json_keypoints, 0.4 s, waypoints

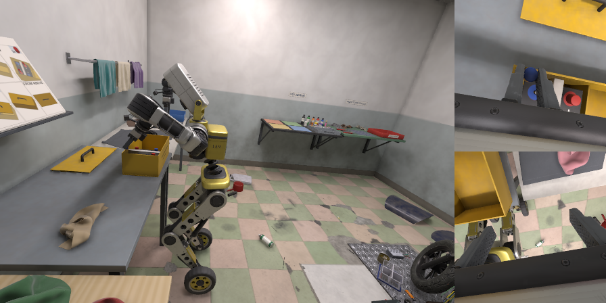R 253 -320 1081, 0 0 -100, 0 -100 0, 110. L 404 76 979, 59 -2 -81, -3 -100 0, 18. Base. Camera 70 1156 1400, -17 -92 -35, -98 13 13
{"right": {"points": [253.6, -320.6, 1201.2, 253.4, -255.5, 1081.2, 253.4, -385.5, 1081.1]}, "left": {"points": [332.8, 78.5, 1076.0, 403.0, 57.0, 979.1, 404.3, 95.4, 979.1]}, "base": [0.0, 0.0, 0.000]}

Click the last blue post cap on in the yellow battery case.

{"right": {"points": [253.6, -320.6, 1201.3, 253.6, -255.4, 1081.4, 253.5, -385.4, 1081.2]}, "left": {"points": [293.0, 58.9, 1071.0, 363.1, 46.5, 973.8, 363.8, 66.5, 973.8]}}
